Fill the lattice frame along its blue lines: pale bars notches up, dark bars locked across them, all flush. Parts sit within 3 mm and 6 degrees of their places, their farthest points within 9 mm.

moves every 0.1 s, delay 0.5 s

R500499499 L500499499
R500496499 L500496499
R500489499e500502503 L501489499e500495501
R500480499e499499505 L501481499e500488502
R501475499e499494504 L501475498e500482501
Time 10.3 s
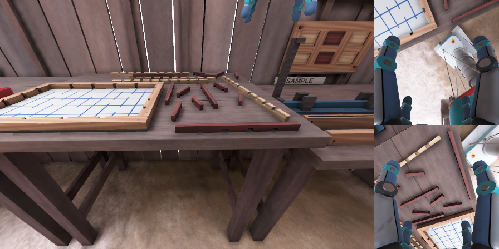C532 R546490342501600500408500462126t500427623i572500623m500572623r428500623e610448310 L472471308500600501592500539127t500573623i573500623m500427623r427500623e418431260 E477532

R501471499e497491504 L500471498e502480500
R500473499e497490503 L500473499e502481500
R500478499e498489502 L500478500e501483500
R500481499e498489502 L501481500e500484501
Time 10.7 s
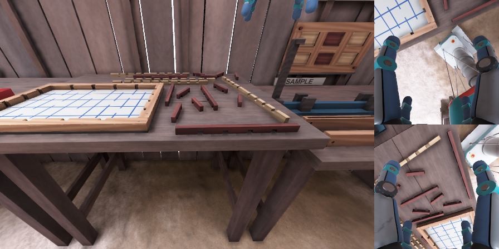C532 R545489342500600499408500462126t500427623i572500623m500572623r428500623e610450310 L472471308500600501592499539127t500573623i573500623m500427623r427500623e418433260 E477532

R500479500e498489503 L501478499e500482501
R500480499e498490503 L500480499e499482501
R500486499e498494502 L500487499e498487501
Re498501502 Le499495501
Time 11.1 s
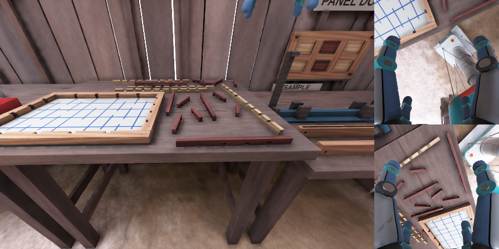C532 R545488342500600499408500462126t500427623i572500623m500572623r428500623e609456312 L472470308500600500592500539127t500573623i573500623m500427623r427500623e419434261 E477532

hold
hold
R501497499
hold
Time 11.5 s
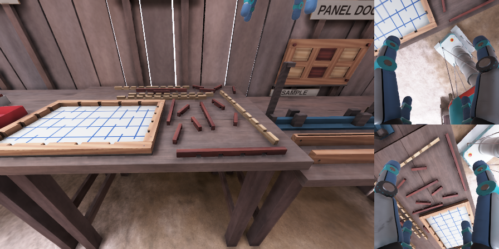C532 R545490342500600499407500462126t500427623i572500623m500572623r428500623e608461313 L472471308500600501592499539127t500573623i573500623m500427623r427500623e419436261 E477532

Rt500506500i494500500m500494500r506500500 L499499498t500494500i494500500m500506500r506500500
Rt500512500i488500500m500488500r512500500 L494504496500499500500t500488500i488500500m500512500r512500500
Rt500511500i489500500m500489500r511500500 L486510492500498500500t500488500i488500500m500512500r512500500
Rt500509499i490500499m500490499r510500499 L476519487500496500500t500491500i489500500m500511500r511500500
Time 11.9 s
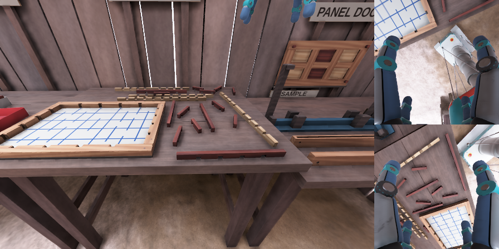C532 R545490342500600499407500462126t500427623i572500623m500572623r428500623e607462314 L472472308500600500592499539127t500573623i573500623m500427623r427500623e418436261 E477532

Rt500506499i490500499m500490499r510500499 L468527482500494500500t500494500i489500500m500511500r511500500
Rt500505500i489500500m500489500r511500500 L462534479500493500500t500495500i489500500m500511500r511500500
Rt500505500i488500500m500488500r512500500 L460538478499493500500t500495500i489500500m500511500r511500500
Rt500506500i488500500m500488500r512500500 L459540477499493500500t500494500i489500500m500511500r511500500
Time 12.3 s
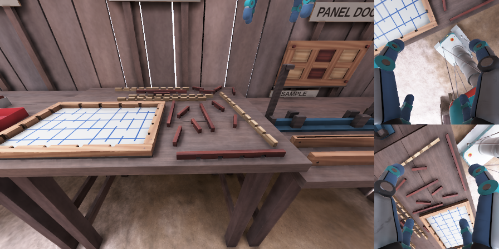C532 R545490342500600499407500462115t500436624i564500624m500564624r436500624e607462314 L470474307500600500592499540115t500564623i564500624m500436624r436500624e417436261 E477532

Rt500508500i488500500m500488500r512500500 L459541477500493500500t500493500i489500500m500511500r511500500
Rt500509500i488500500m500488500r512500500 L459540478500493500500t500492500i488500500m500512500r512500500
Rt500509500i488500500m500488500r512500500 L460537478499493500500t500491500i488500500m500512500r512500500
Rt500508500i488500500m500488500r512500500 L460532478499494501500t500491500i488500500m500512500r512500500
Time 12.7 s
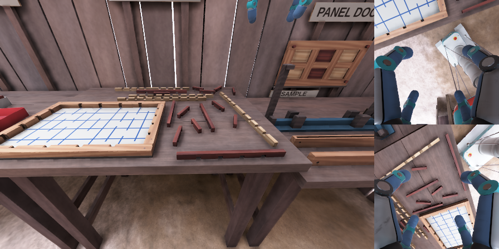C532 R545490342500600499407500462095t500444623i552500623m500552623r448500623e607462314 L456486300500600501588499547094t500556624i552500623m500449623r448500623e402442256 E477532

Rt500512500i488500500m500488500r512500500 L460526477500494501500t500489500i487500500m500513500r513500500
Rt500512500i489500500m500489500r511500500 L460518477500493500500t500488500i489500500m500508500r511500500
Rt500512500i495500500m500495500r505500500 L460510478500493500500t500487499i494500499m500506499r506500499
Rt500512500i496500500m500496500r504500500 L461503479500493500500t500487499i496500499m500505499r504500499
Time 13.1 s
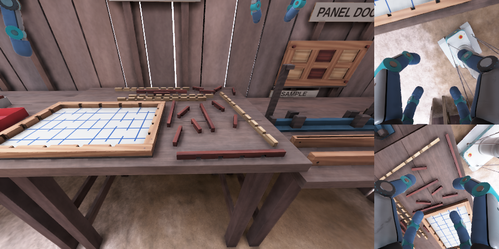C532 R546490342500600499407500462069t500455623i537500623m500537623r463500623e607462314 L436506290501600501582499557070t500546624i537500624m500463624r463500624e381453242 E477532

Rt500504499i493500498m500493498r507500498 L462500479500493500500t500495498i491500497m500509497r509500497
Rt500499500i499500500m500499500r501500500 L466498481500494500500t500501500i499500500m500501500r501500500
Rt500503500i496500499m500496499r504500499 L473498485500495500500t500498499i497500499m500503499r503500499
Rt500513496i486500493m500486493r514500493 L483498490500497500500t500488496i486500494m500514494r513500494
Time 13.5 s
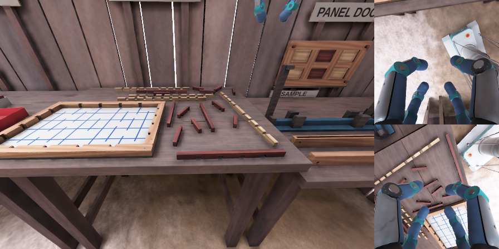C532 R546490342500600499407500462045t500467623i525500623m500525623r475500623e607462314 L421514282500600500577500564048t500534624i525500624m500473624r475500624e372457230 E477532

Rt500504500i501500500m500501500r499500500 L490499494t500501501i502500501m500499501r498500501
L496499497500499500500t500502501i502500501m500499501r498500501
Rt500496502 Lt500503502i509500503m500492503r492500503
Rt500499501 Lt500498501
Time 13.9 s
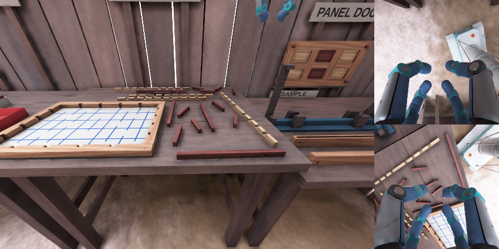C532 R545490342500600499407500462036t500472623i521500623m500521623r479500623e607462314 L405515274500600501570500571035t500527622i520500622m500479622r480500622e366457214 E477532

Ri502500501m500502501r498500501 Li503500501m500497501r497500501
hold
hold
R500498499 L501497499
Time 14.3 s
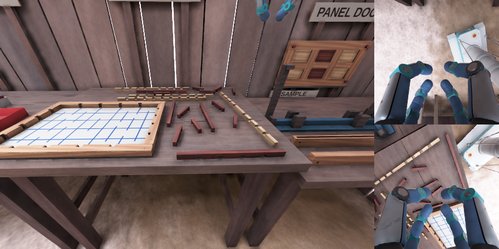C532 R545490342500600499407500462028t500478623i519500622m500519622r481500622e607462314 L401515272500600501568499573030t500525622i519500622m500481622r481500622e364456209 E477532

R501497498
hold
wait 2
B500500502
B500500512
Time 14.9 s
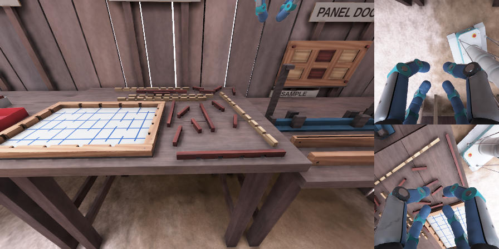C532 R545490342500600499407500462032t500478623i522500623m500522623r478500623e607462314 L401515272500600501568500573031t500522623i522500623m500478623r478500623e364456209 E477532

B500500528
R499499499 L499499498 B500500545
B500502557
R498499501 B500503565
L500499500 B500505569
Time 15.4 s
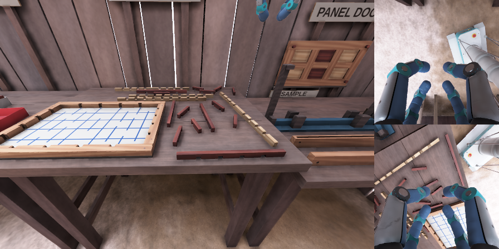C532 R546490342500600499407500462032t500478623i522500623m500522623r478500623e607462314 L401515272500600501568500573031t500522623i522500623m500478623r478500623e365456208 E477532

B500507565
B500509555
B500512542
R501499499 B501513528
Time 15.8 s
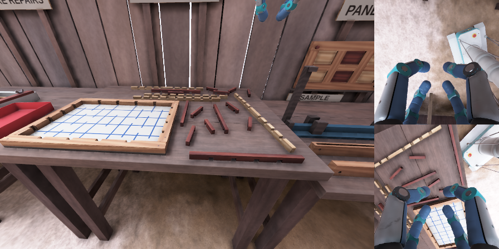C532 R545490342500600499407500462032t500478623i522500623m500522623r478500623e607462314 L401515272500600501568500573031t500522623i522500623m500478623r478500623e364456209 E477532

B503515512
R502499500 L501499501 B509515502
B520516498
B533516490
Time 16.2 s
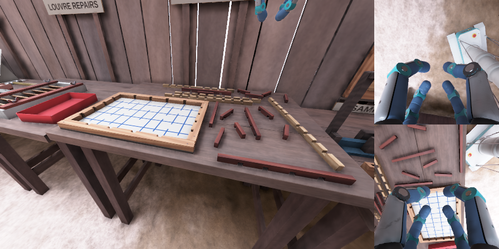C532 R545490342500600499407500462032t500478623i522500623m500522623r478500623e607462314 L401515272500600501568499573031t500522623i522500623m500478623r478500623e364456208 E477532

B543515487
B552514489
L500499501 B560513490
B564512491
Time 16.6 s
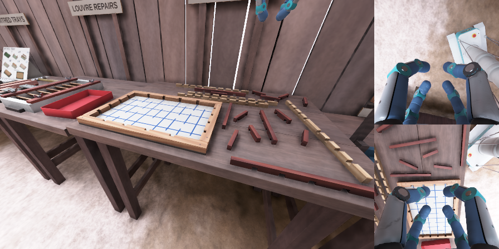C532 R545490342500600500408500462032t500478623i522500623m500522623r478500623e606462316 L401515272500600501568500573031t500522623i522500623m500478623r478500623e363456210 E477532

B566512491
R500499499 B566511491
B564511490
B558511489
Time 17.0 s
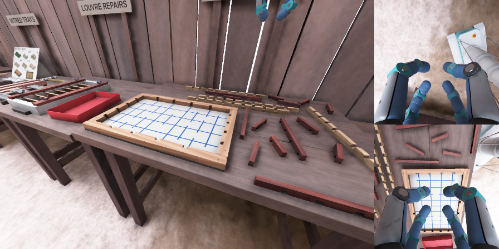C532 R546490342500600499407500462032t500478623i522500623m500522623r478500623e607462313 L401515272500600501568500573031t500522623i522500623m500478623r478500623e364456208 E477532

B550510487
B539510485
B528510483
B516510480
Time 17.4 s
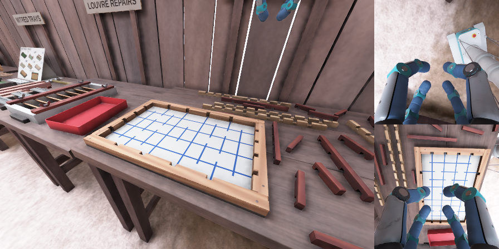C532 R546490342500600499407500462032t500478623i522500623m500522623r478500623e606462317 L401515272500600500568500573031t500522623i522500623m500478623r478500623e363456211 E477532

hold
hold
hold
hold
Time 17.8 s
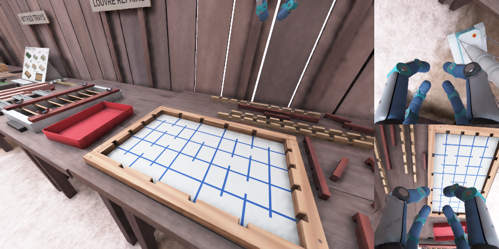C532 R546490342500600499407500462032t500478623i522500623m500522623r478500623e608462313 L401515272500600500568500573031t500522623i522500623m500478623r478500623e365456208 E477532

hold
hold
hold
hold
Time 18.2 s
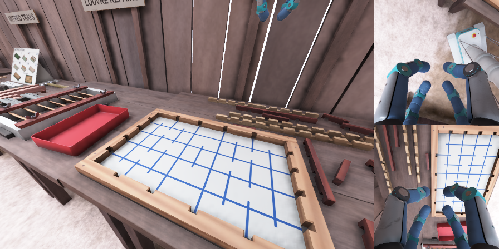C532 R546490342500600499407500462032t500478623i522500623m500522623r478500623e607462314 L401515272500600501568500573031t500522623i522500623m500478623r478500623e364456208 E477532

hold
B500500500
E490503
E466509
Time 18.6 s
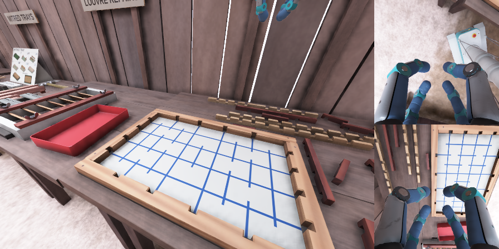C532 R546490342500600499407500462032t500478623i522500623m500522623r478500623e607462314 L401515272500600501568500573031t500522623i522500623m500478623r478500623e364456209 E477532

E439516
E423520
E430519
E454512
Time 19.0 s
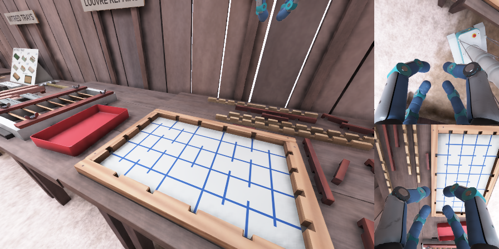C532 R545490342500600499408500462032t500478623i522500623m500522623r478500623e607462314 L401515272500600501568500573031t500522623i522500623m500478623r478500623e364456208 E477532

hold
hold
hold
hold
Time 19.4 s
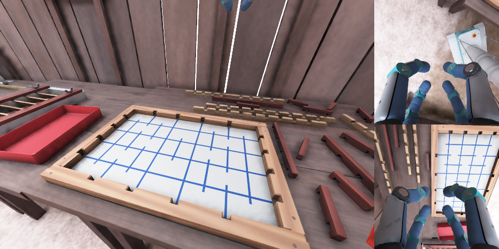C535 R522489349501600499417500445032t500478623i522500623m500522623r478500623e588461333 L394514252500600501553500585031t500522623i522500623m500478623r478500623e371455182 E466535

hold
hold
R503509501500504500500e505499499
R506521504500509500500e514498497
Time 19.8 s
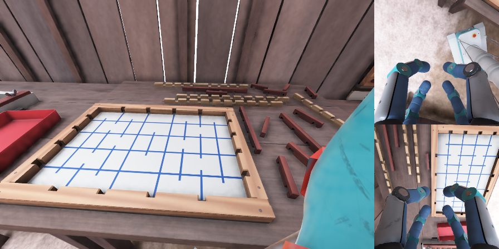C537 R503488351501600499427500432032t500478623i522500623m500522623r478500623e570460346 L392513235500600501539500592031t500522623i522500623m500478623r478500623e380454163 E457538

R510528507500516500500
R514530510500522500500
R516533512500527500500
R517536513500529500500
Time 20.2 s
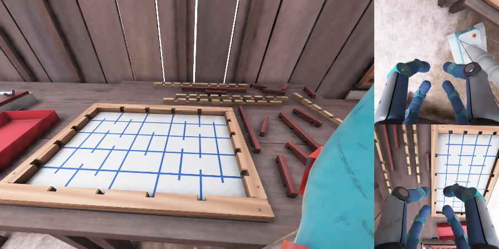C537 R503488351501600499427500432032t500478623i522500623m500522623r478500623e570460346 L392513235500600501538500592031t500522623i522500623m500478623r478500623e380454163 E457538

R518539514501530500500
R518541514501530500500
R518543514500530501500
R518544514500530501500
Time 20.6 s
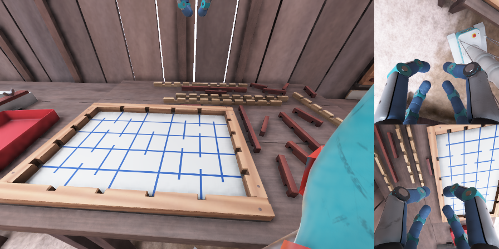C537 R507500355501600499411500454032t500478623i522500623m500522623r478500623e579462345 L392512235500600501538500592031t500522623i522500623m500478623r478500623e380454163 E457538

R518544514500530500500
R518543514500530500500
R518540514501530500500
R518536514501530500500
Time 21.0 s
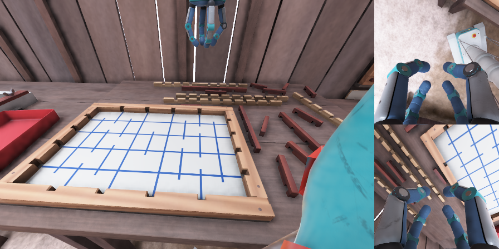C537 R514516360501600500400501492032t500478623i522500623m500522623r478500623e584465343 L392512235500600501538500592031t500522623i522500623m500478623r478500623e380454163 E457538

R516531512501526500500
R512525509500521501500
R508518506500515501500
R506511504500509500500
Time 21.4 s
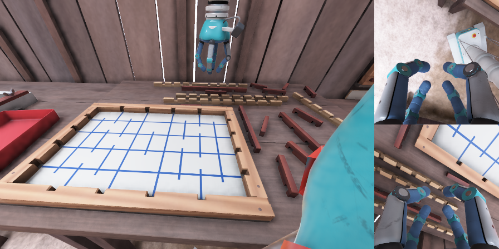C537 R521535366500600499407501536032t500478623i522500623m500522623r478500623e589471341 L392512235500600501538500592031t500522623i522500623m500478623r478500623e380454163 E457538

R503504502
R501500500500501500500
hold
hold
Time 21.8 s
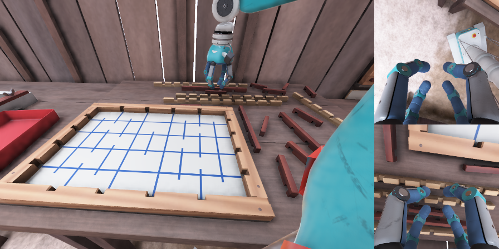C537 R527549371500600500427500568032t500478623i522500623m500522623r478500623e591477340 L392512235500600501538500592031t500522623i522500623m500478623r478500623e380454163 E457538

R501508499501501500500
R501516498
R500518498
R500515498
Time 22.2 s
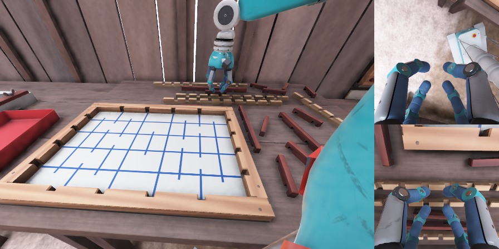C537 R529553373500600499433500574032t500478623i522500623m500522623r478500623e591478340 L392512235500600501538500592031t500522623i522500623m500478623r478500623e380454163 E457538

R501513499
R501511499t500504500i496500500m500496500r504500500
R500507499t500505500i495500500m500495500r505500500
R500503500t500505500i495500500m500495500r505500500
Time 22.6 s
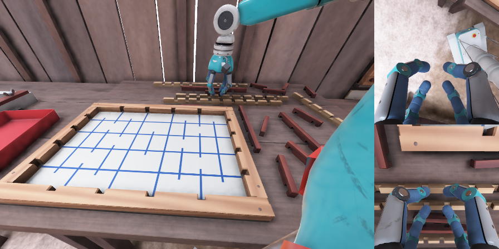C537 R529557372500600500434500575032t500478623i522500623m500522623r478500623e590481340 L392512235500600501538500592031t500522623i522500623m500478623r478500623e380454163 E457538

Rt500505500i495500500m500495500r505500500
Rt500505500i495500500m500495500r505500500
Rt500503500i495500500m500495500r505500500
Rt500505498i493500497m500493497r507500497
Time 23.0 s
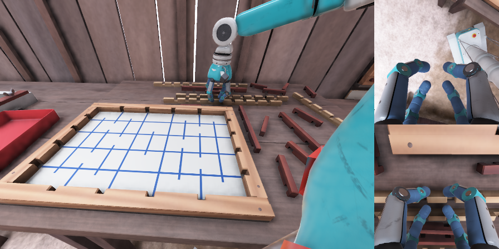C537 R529563372500600500434500575028t500479623i521500623m500521623r479500623e589484340 L392512235500600501538500592031t500522623i522500623m500478623r478500623e380454163 E457538

Rt500514491i479500487m500479487r521500487
R501495499t500523484i469500476m500468476r532500476
R500488499t500525483i467500473m500466473r534500473
R500479500t500523484m500467474
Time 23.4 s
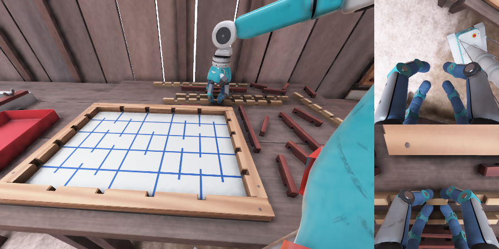C537 R529564372500600500434500575019t500484624i516500624m500516624r484500624e589484340 L392512235500600501538500592031t500522623i522500623m500478623r478500623e380454163 E457538

R499473499499500499500
R495473494
R487475489
R476481480
R466487471
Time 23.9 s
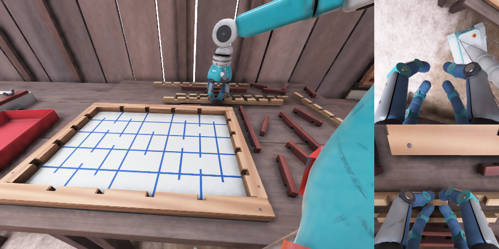C537 R529562372500600500434500575014t500487622i514500622m500514622r486500622e590483340 L392512235500600501538500592031t500522623i522500623m500478623r478500623e380454163 E457538

R459494466
R456497464
R455499462
R455499462
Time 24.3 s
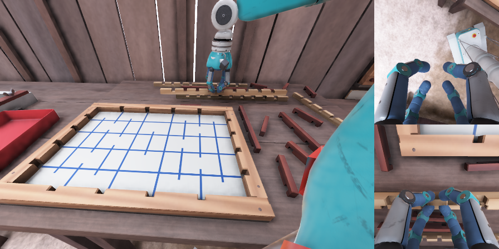C537 R525550369501600500434501575014t500487622i514500622m500514622r486500622e589479341 L392512235500600501538500592031t500522623i522500623m500478623r478500623e380454163 E457538

R455499463
R455500463
R454502462e453512498
R455504463
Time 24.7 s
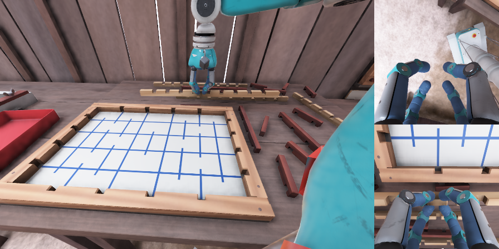C537 R507548354501600500434501575014t500487622i514500622m500514622r486500622e576484344 L392512235500600501538500592031t500522623i522500623m500478623r478500623e380454163 E457538

R461506467501499500500
R469507473
R478504482
R487503489499500501500
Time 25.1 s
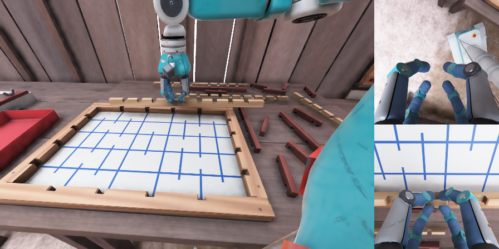C537 R488549338501600500434501575014t500487622i514500622m500514622r486500622e557491345 L392512235500600501538500592031t500522623i522500623m500478623r478500623e380454163 E457538

R494501494
hold
hold
hold
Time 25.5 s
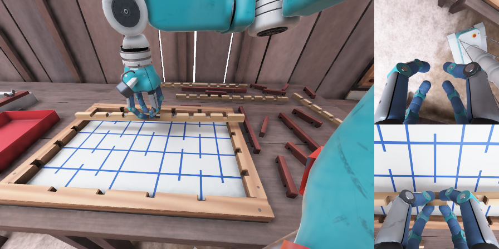C537 R473552327502600501433501574014t500487622i514500622m500514622r486500622e544495342 L392513235500600501538500592031t500522623i522500623m500478623r478500623e380454163 E457538

R502500499499501501500
R502502500
R502506500501501501500
R501509499502500500500
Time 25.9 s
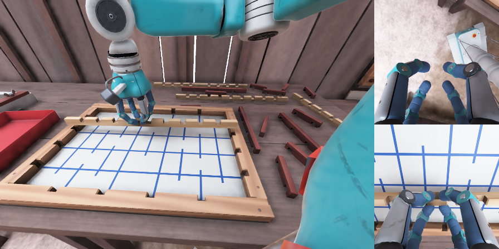C537 R470553324501600500433501574014t500487622i514500622m500514622r486500622e540497341 L392513235500600501538500592031t500522623i522500623m500478623r478500623e380454163 E457538

R501509499
R500507500
R501506500
R501507499
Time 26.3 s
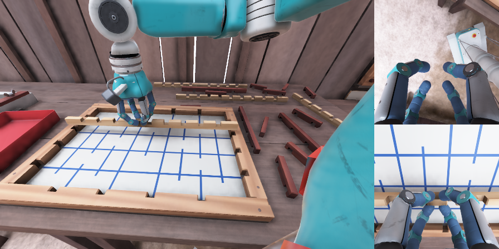C537 R470554324500600499434501575014t500487622i514500622m500514622r486500622e541497341 L392513235500600501538500592031t500522623i522500623m500478623r478500623e380454163 E457538

R501508499t500522485m500467473
R501507499
R501506500
R501506500
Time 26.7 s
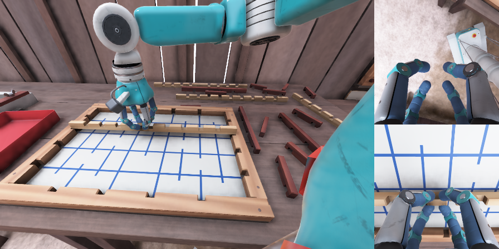C537 R470558324500600501434500575014t500487622i514500622m500514622r486500622e541499340 L392513235500600501538500592031t500522623i522500623m500478623r478500623e380454163 E457538

R501504500
hold
hold
R501501499t500517490i474500482m500473482r527500482
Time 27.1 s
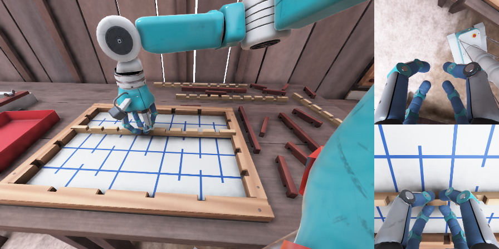C537 R470562324500600500434500575014t500487622i514500622m500514622r486500622e541501339 L392513235500600501538500592031t500522623i522500623m500478623r478500623e380454163 E457538

R501500499t500506497i490500495m500490495r510500495
Rt500499500i501500500m500501500r499500500
Rt500498500i502500500m500502500r498500500
Rt500497500i503500500m500503500r497500500
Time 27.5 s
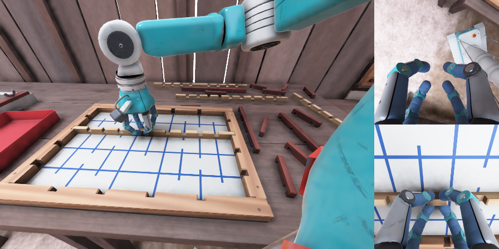C537 R470563324500600501434499575014t500487622i514500622m500514622r486500622e541502339 L392513235500600501538500592031t500522623i522500623m500478623r478500623e380454163 E457538

Rt500497500i503500500m500503500r497500500
R500499500i503500500
R500498500m500502500r498500500
R500495499
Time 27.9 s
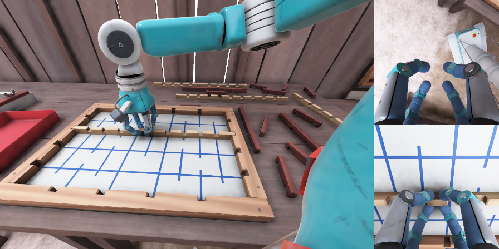C537 R470562324500600501434499575017t500485622i515500623m500516623r484500623e541501339 L392513235500600501538500592031t500522623i522500623m500478623r478500623e380454163 E457538

R501492499
R500485500t500499500i501500500m500501500r499500500
R501481501t500496500i503500500m500503500r497500500
R507482505
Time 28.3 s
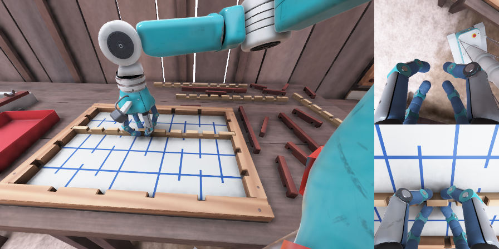C537 R470563324500600500434500575023t500482622i518500623m500519623r481500623e541501339 L392513235500600501538500592031t500522623i522500623m500478623r478500623e380454163 E457538

R514487510t500497501i503500501
R525491519
R536494527e538487510
R543497534
